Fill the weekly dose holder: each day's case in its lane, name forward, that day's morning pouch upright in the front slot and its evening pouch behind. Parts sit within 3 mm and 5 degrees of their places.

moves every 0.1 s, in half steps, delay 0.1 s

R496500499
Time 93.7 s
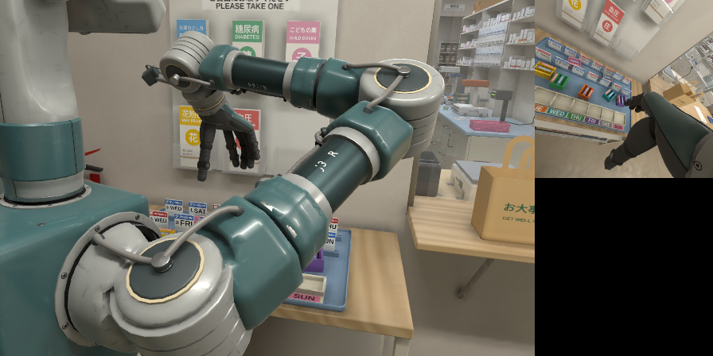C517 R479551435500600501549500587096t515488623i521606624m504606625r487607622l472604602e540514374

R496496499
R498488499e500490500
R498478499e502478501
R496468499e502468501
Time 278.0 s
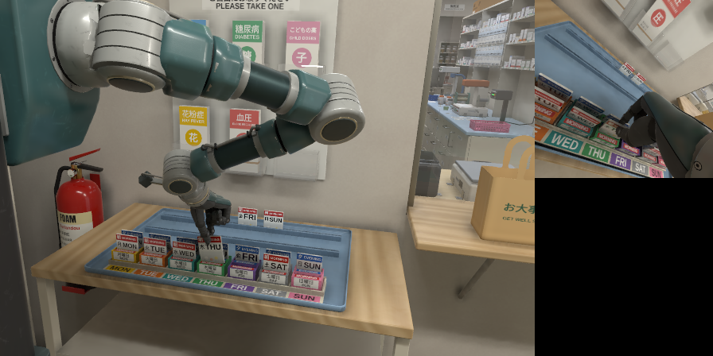C517 R469604470508600505534493594000t515539624i517554626m506545563r490543556l478541551e529521426

R508528496503500510500e509498482
R503518499
hold
hold
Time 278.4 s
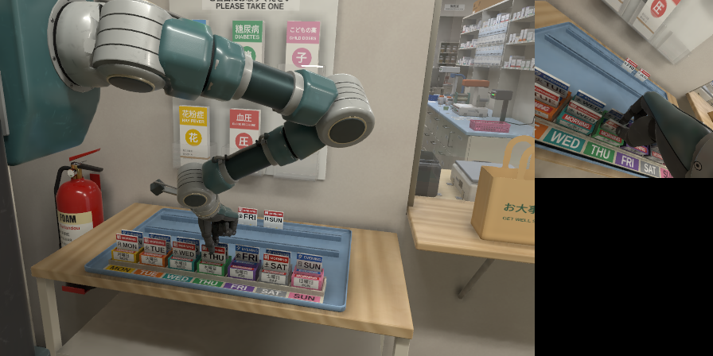C517 R471609470500600507534494594000t516539624i517554626m506545563r490543556l478541551e531521422

R499498497
Rt501508497i501491497
Rt500503499i500497499
R498500499t500499500i500501500
hold
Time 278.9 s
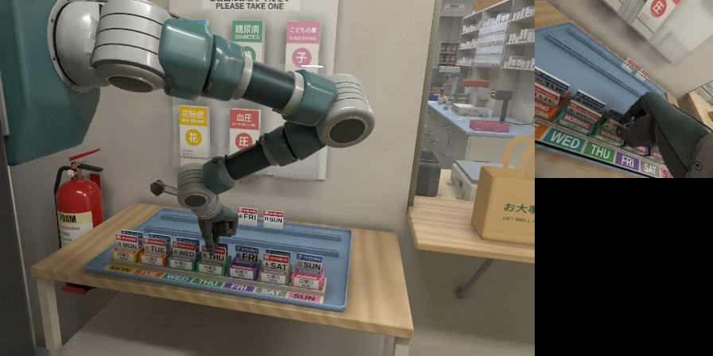C517 R471609470500600507534494594000t515538624i516554626m506545563r490543556l478541551e531521421

Rt500498500i500502500
R496496499t501498500i500502500
R496490499t500496500i499505500m500500502r500499501l500499501
R498482499r500500503l501498503
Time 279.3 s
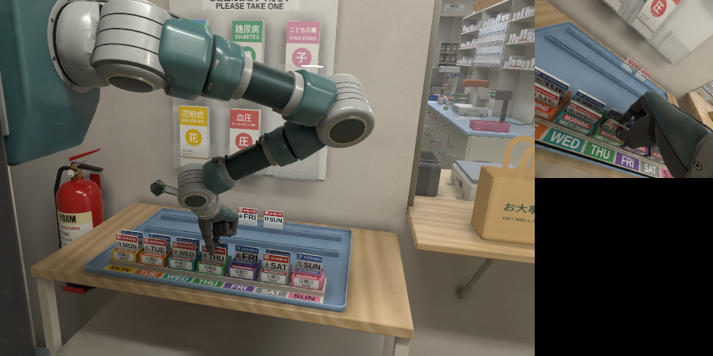C517 R471609470500600507534494594000t515536624i516556626m506545563r490543556l478541551e531521421

R497474501m500499507r500498506l501498505
R498472510m500499504r500499503
R503472527t500498500i500502500m500498505r500497504
R510478553m500499504r500498503l500501503e501474515
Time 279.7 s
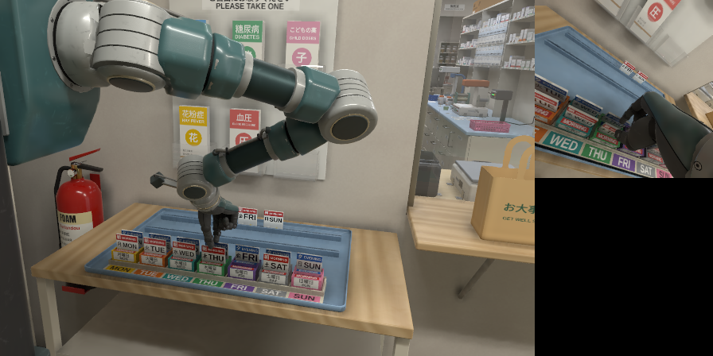C517 R471604472500600507534494594004t515533624i516561626m506544569r490541561l479539556e532518421

R514484578497498501500r500499503
R517490598m500500502r500500502l500500503
R520492608m500501502e486482537
R523494611498500499500r500501501e478482547
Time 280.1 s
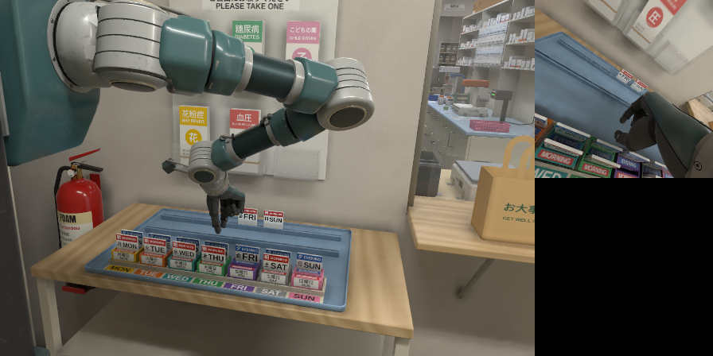C517 R475601489499600505533495594006t515531624i516562626m507542573r490539565l479539559e530513428

R523496611498498499500r500501501e472486552
R523500611e471492549
R523502611500500500500e466496551
R523502611498500499500e457500557
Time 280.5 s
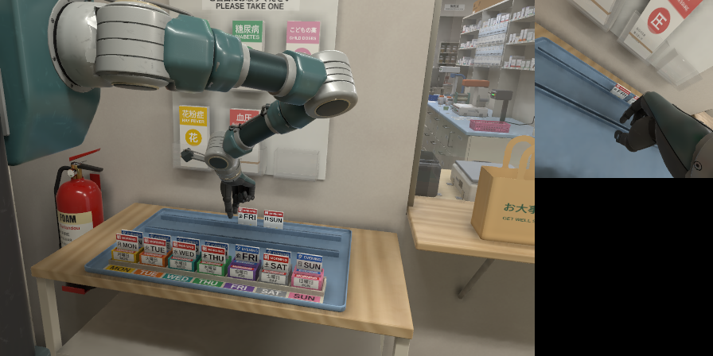C517 R480601514499600504532497595006t515531624i516562626m507543574r490540566l479539559e524511439

R521504610e454500555
R518508601500498500500e450506554
R517512585e450512548
R512516560
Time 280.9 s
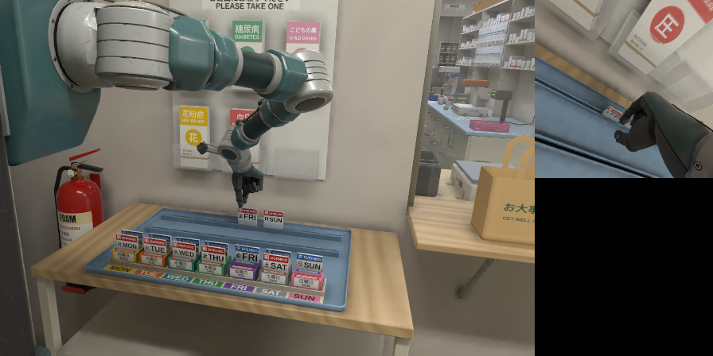C517 R485602537499600502531499595006t515531624i516562626m507543574r490540566l479539559e513512451

R506520534
R503514514
R501504503500500500500
hold
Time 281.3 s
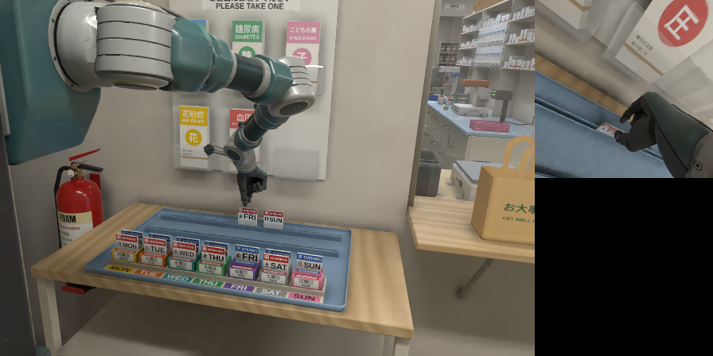C517 R487606544499600502531498595006t515531624i516562626m507543574r490540566l479539559e510514454

R497500497
hold
hold
R497500497
hold
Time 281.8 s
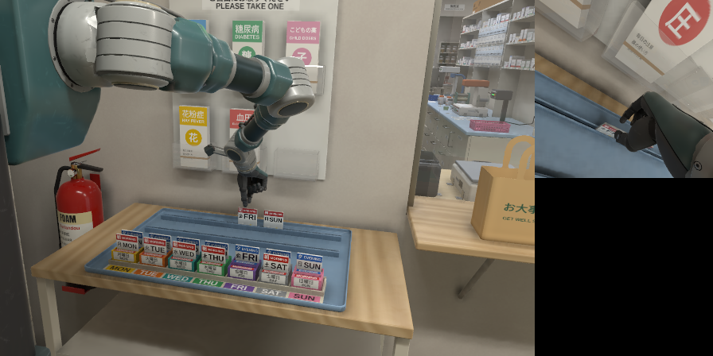C517 R487606544499600502531499595006t515531624i516562626m507543574r490540566l479539559e509515454

hold
R497498497
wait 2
R499510497
R501522498i500498499
R499526497t500502500
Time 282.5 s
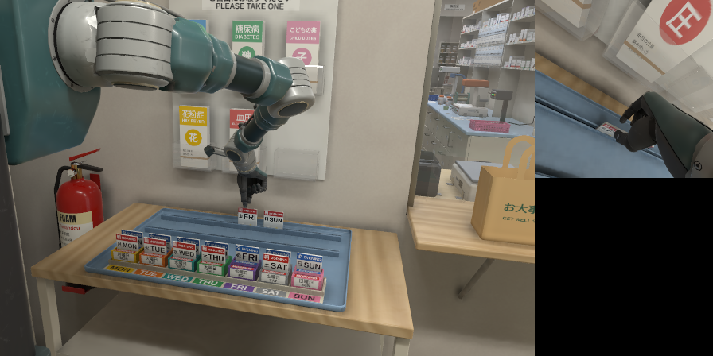C517 R487607544499600502531499595006t515531624i516562626m507543574r490540566l479539559e509515454

R498520499t500503500i500496500
R499512497t500505500i500496500
Rt500505500i500496500
Rt500504500i501495500
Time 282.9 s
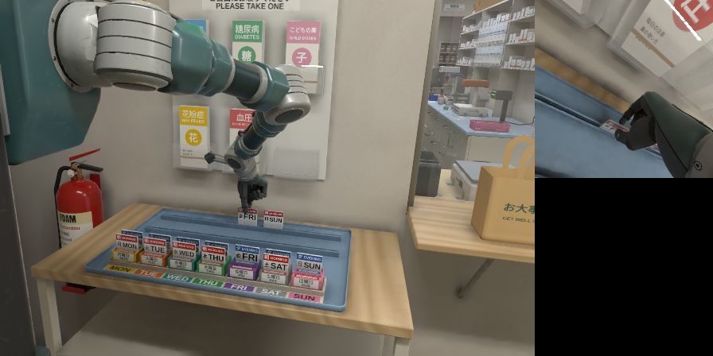C517 R487612544499600502531499595002t515534624i516558626m507543574r490540566l479539559e508518454

Rt500504500
Rt500504500i501495500
Rt500503499i500497499
Rt501507497i501492497m500500498r500500498l500500498
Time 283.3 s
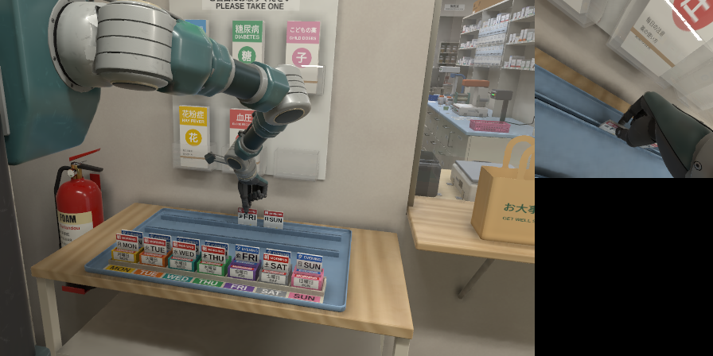C517 R487611544499600502531499595000t515538625i516555626m507543574r490540566l479539559e508518454

Rt501511495i502489495m500500497r500500497l501500497
Rm500500497
R496496499t501512496i502489496m500500497r500500497l501501497
R496478499m500500497r500500497
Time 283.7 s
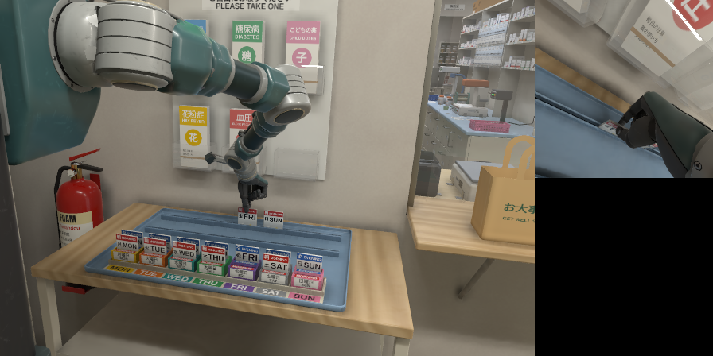C517 R487612544499600502531499595000t515539624i517554625m507544571r490540563l479539557e508518454

R496458494m500500497l500500498
R498448482501500498500t501511497m500500497r500500497l500500498e522464491
R498450465499500497500
R498452437498500495500m500500497r499501497l500501498
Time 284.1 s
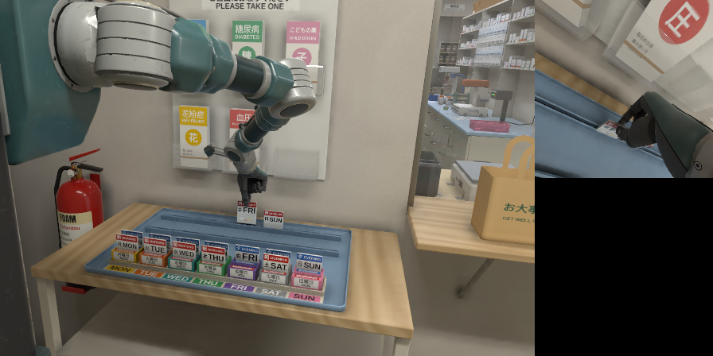C517 R487603542500600502531498595000t515539624i517554626m507544567r491540559l479540554e513511452

R496456409498500493500
R495458387498500493500e559466439
R496460375498500493500m500501498r500501499l500501499e557468432
R495464370496500492500e553478428
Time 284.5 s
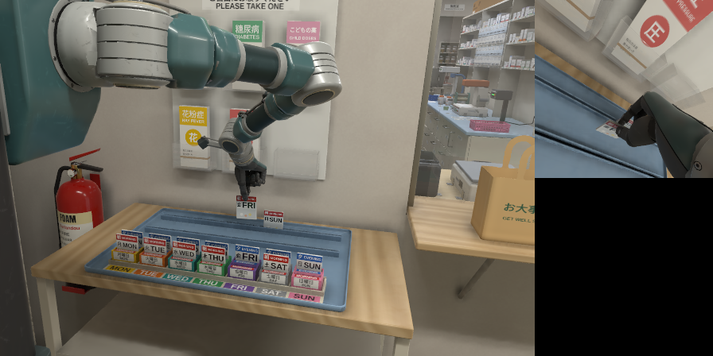C517 R487595525504600502531497595000t515539624i517554626m507544565r490541557l479541552e522506442

R496468368497500490500e548488424
R496472368497500490500r500501499l500500499e541490425
R496476368496500492500e534494425
R496484373496500492500e530500426
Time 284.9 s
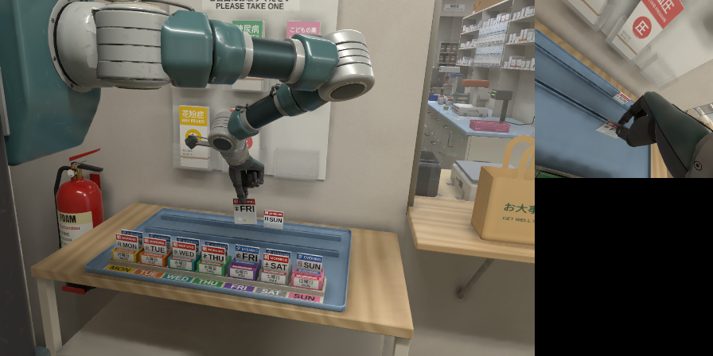C517 R487587494511599501531496595000t515539624i517554626m507545563r490542556l478542551e534502422

R497494377496500492500e525508426
R497506399496500492500e519518437
R496518424e511522453
R498534454497500497500
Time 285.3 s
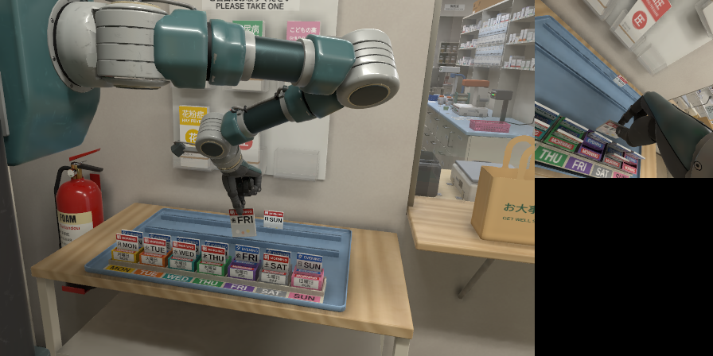C517 R487587470516599500531496595000t515539624i517554626m507545563r490542556l478542551e538506410

R499544478
R498544493
R497538497
R497524497
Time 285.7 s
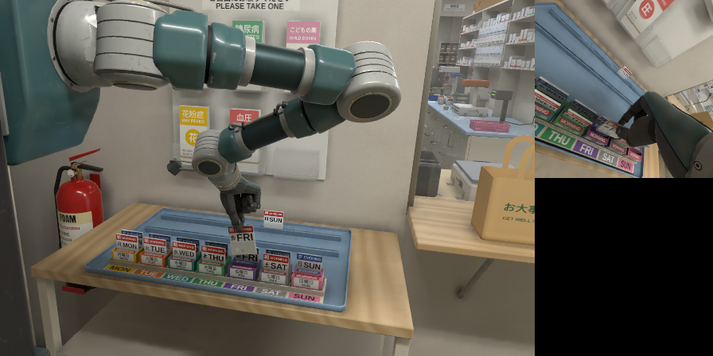C517 R487594466517599498531496595000t515539624i517554626m507545563r490542556l478542551e537509411

hold
Rt502510496r500501500
hold
hold
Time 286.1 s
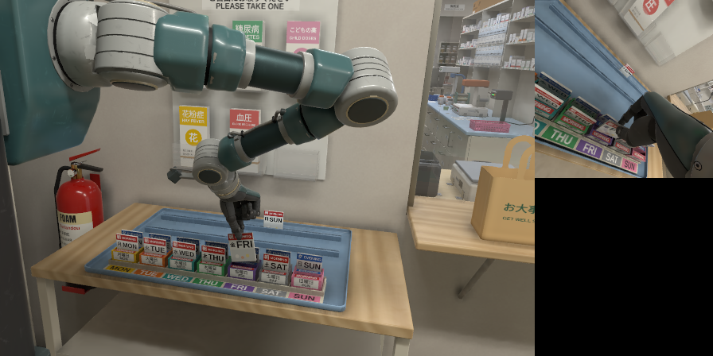C517 R487598466517599498531496595000t515539624i517554626m507545563r490543556l478542551e537510412

R498498499
R499498502
R499496502
hold
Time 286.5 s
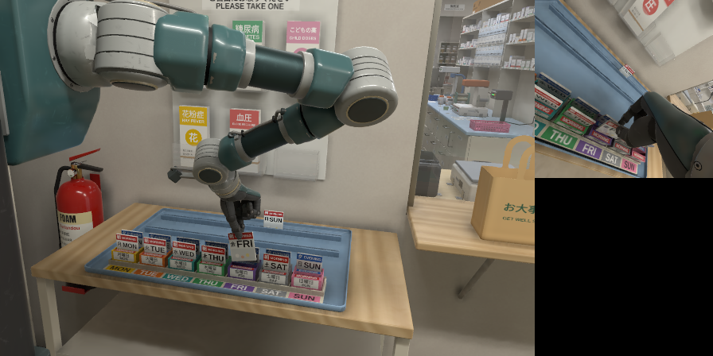C517 R487597467517599498531496595000t516539624i517554626m507545563r490543556l478542551e537510411

hold
hold
R498510495507498498500
R498518493513498499500
R500518494
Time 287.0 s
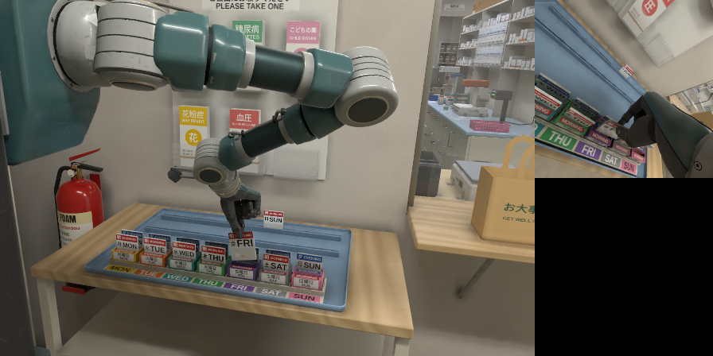C517 R487599466517598502530493595000t516539624i517554626m507545563r490543556l478542551e537512411

R499514497504500500500e500516489
R492508499
R487504500
R494504500501500509500
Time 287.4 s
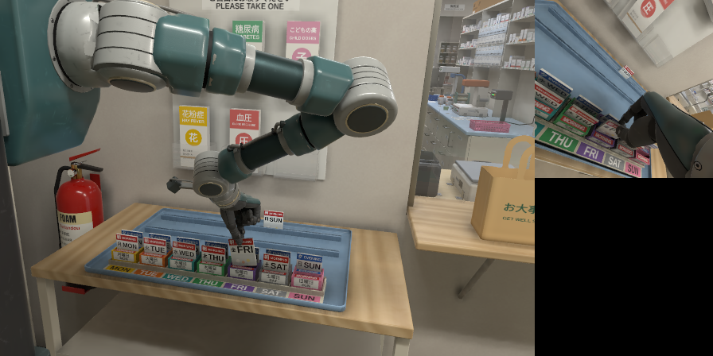C517 R487601466517598505530490595000t516539624i517554626m507545563r490543556l478542551e537514410

R505508498503500516500
R515516495504500518500
R515524493504500518500
R512528496503498514500
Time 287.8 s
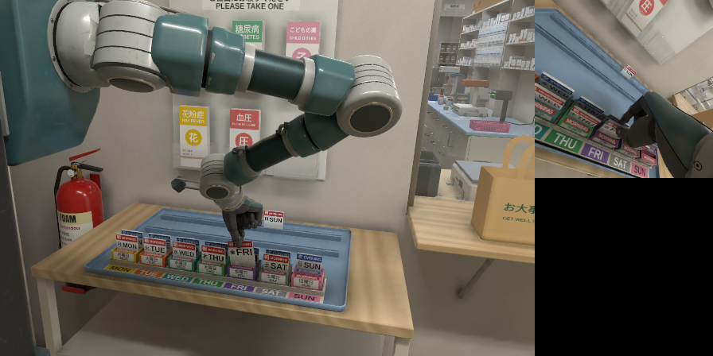C517 R487603466508599506531491595000t516539624i517554626m507545563r490543556l478542551e538513406

R509526499503498510500
R505516498
R501504498
hold
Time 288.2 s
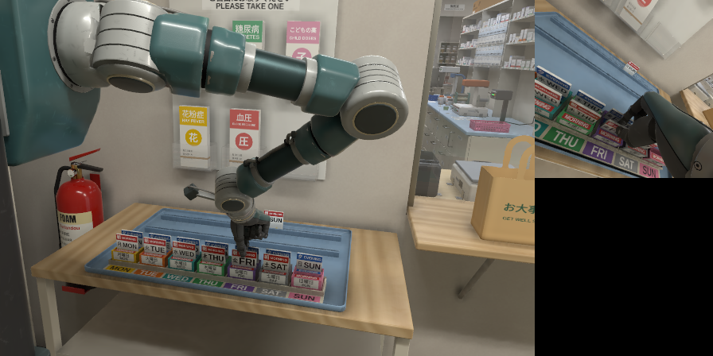C517 R490609466500600508530492595000t516539624i517554626m507545563r490543556l478542551e538513402

hold
R496500499t501505499i500494498
Rt501500500i500499500
Rt500499500i500501500
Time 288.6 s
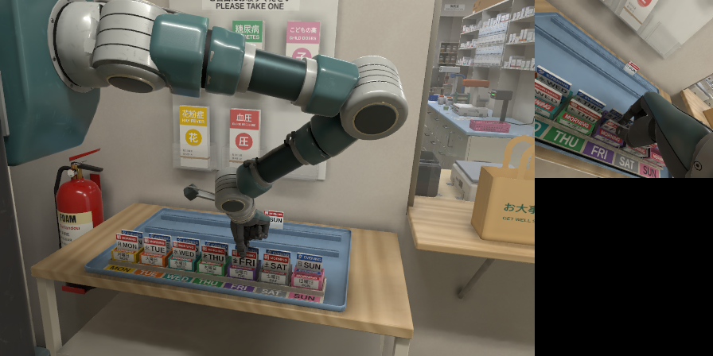C517 R490609466500600508530492595000t515538624i516554626m507545563r490543556l478542551e538513402

Rt500499500i500502500
R498496499t500498500i500502500
R498488499t500497500i500503500
R497468501t500497500i500503500
R499450508t500499500m500501503r500498503l500499504
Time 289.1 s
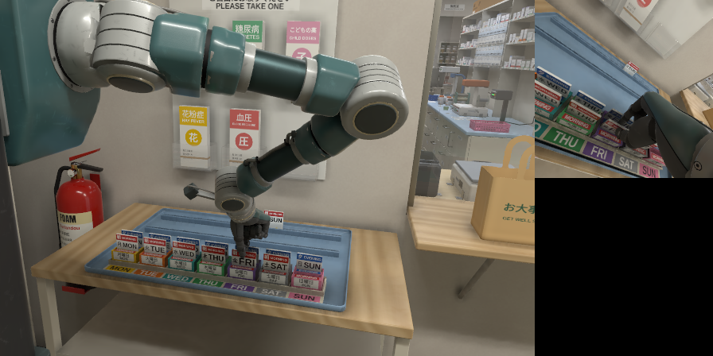C517 R490608466500600508530492595000t515536624i516557626m507545563r490543556l478542551e539513402

R506452530t500497500i499505500m500499504l500499503
R511466557498500499500t500497500m500499508r500498507l501498505e500484517
R517480585m500500505r500500504l500500503e493488547
R521488608497500501500m499501504r500500503l500501503e490490560
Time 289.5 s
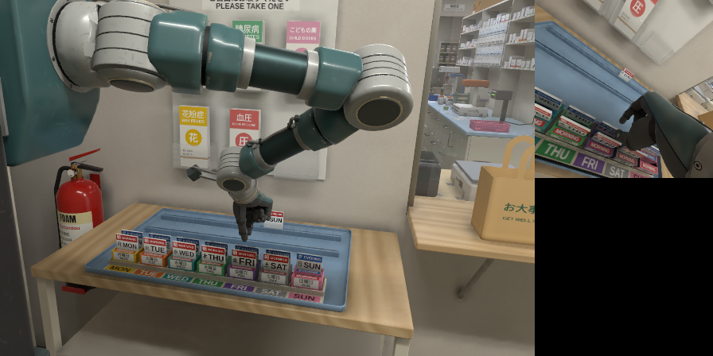C517 R492598474501600507530493595006t515532624i516562626m507544569r490541561l478540555e539509404

R524496618497500501500m499500502r500500502l500500502e485494569
R525500621498500499500m500500502e477498579
R525502621498500499500m500500502r500500502e472498581
R525506621498500499500m500500502r500500502l501500501e464502585
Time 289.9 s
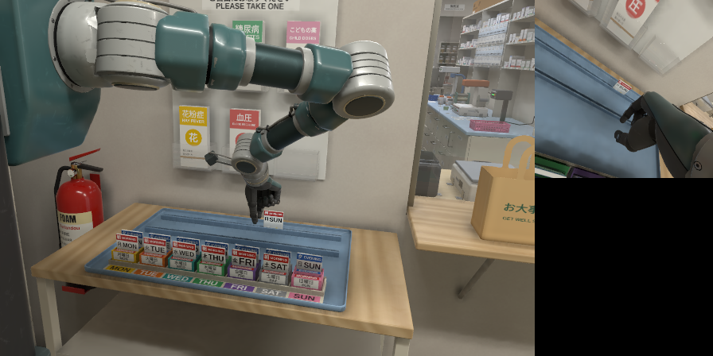C517 R497598497500600505530495595007t515532624i516563626m506544572r490541564l478540558e536508416

R527510621498500499500e457504586
R526514619m500499501e451506586
R525516610499502502500l500499501
R523518594
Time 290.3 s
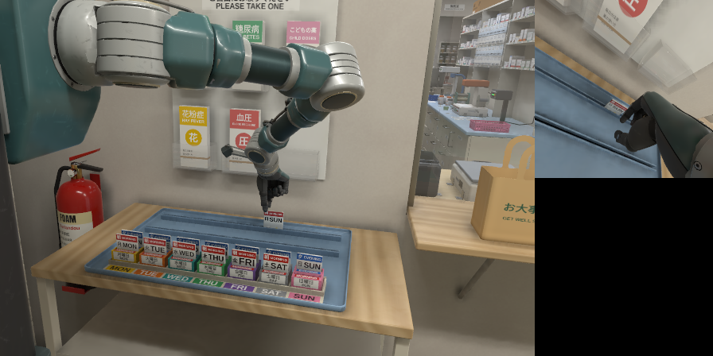C517 R503601523500600503530497595007t515532624i516563626m506544574r490541566l479540559e527508435

R514522565500500500500
R507524539
R503516514
hold
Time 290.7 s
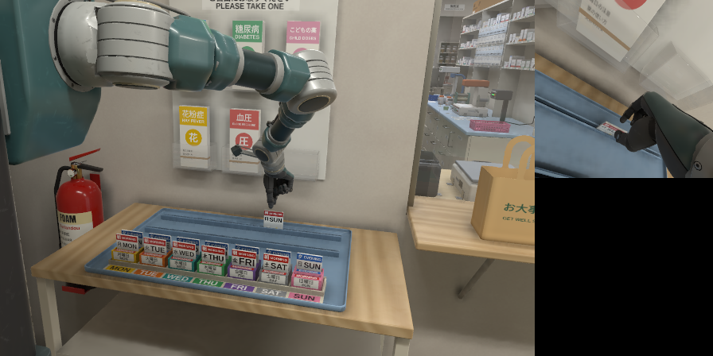C517 R506605539498600502531499595007t515532624i516563626m506543574r490541566l479539559e518512447

R499498497
hold
hold
hold
hold
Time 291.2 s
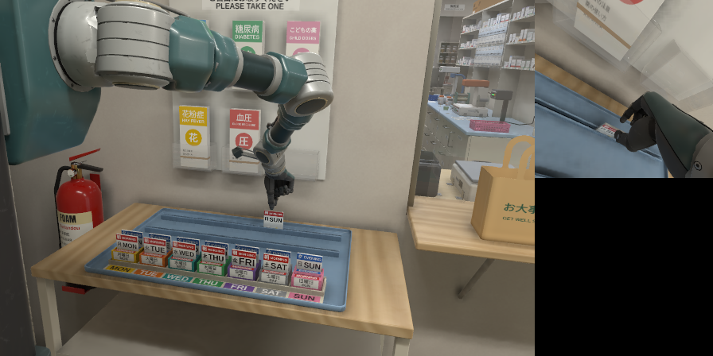C517 R507606540499600502531498595007t515531624i516563626m506543574r490541566l479539559e517512447

R498500495
hold
R498500495
hold
hold
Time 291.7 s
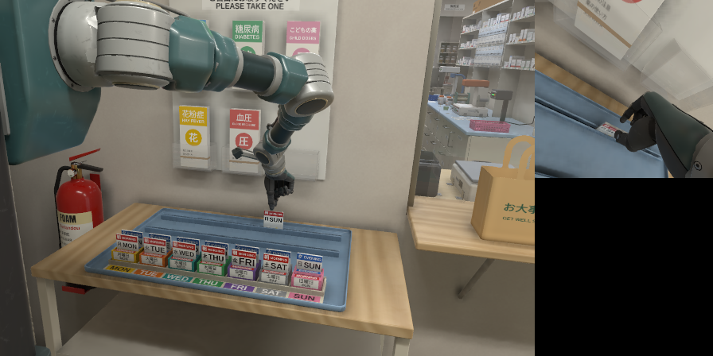C517 R507606539499600502531498595007t515531624i516563626m506543574r490541566l479539559e517513447

hold
R496510499
R496522499498500499500t500502500i500498500
R496526499t500504499i500494498m500500499
R498520499t500502500i500497500m500501500
